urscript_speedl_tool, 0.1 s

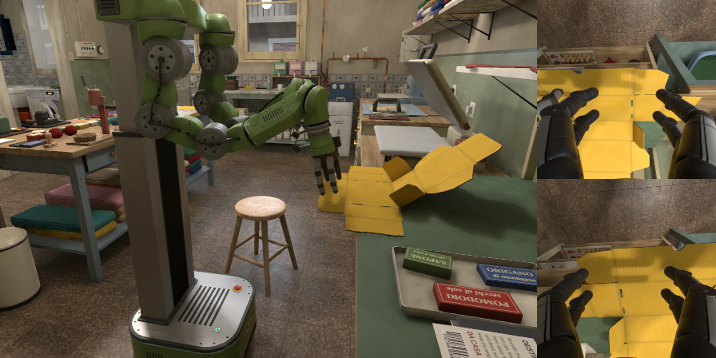R 185 342 951, 25 96 -8, 28 1 96, 106, tips 18 -61 147, 18 61 147, -18 60 147, -18 -61 147. L 211 320 1137, 41 90 -15, 31 2 95, 80, tips 18 49 147, 18 -47 147, -18 -49 147, -18 49 147. Base. Camera 1218, 0 33 94, 100 0 0

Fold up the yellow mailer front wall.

speedl(in_tool([-0.199, 0.086, 0.031, -0.04, 0.18, -0.07]), a=5) # right
rq_move(41) # right
set_thumb([0.000, 0.000, 0.000]) # right
set_index([0.000, 0.000, 0.000]) # right
set_middle([0.000, 0.000, 0.000]) # right
set_ring([0.000, 0.000, 0.000]) # right
speedl(in_tool([0.114, -0.062, 0.054, 0.11, -0.63, 0.07]), a=5) # left
rq_move(112) # left
set_thumb([0.000, -0.013, 0.000]) # left
set_index([0.000, -0.036, 0.000]) # left
set_middle([0.000, 0.025, 0.000]) # left
set_ring([0.000, -0.027, 0.000]) # left
set_base([0.000, 0.000, 0.00])
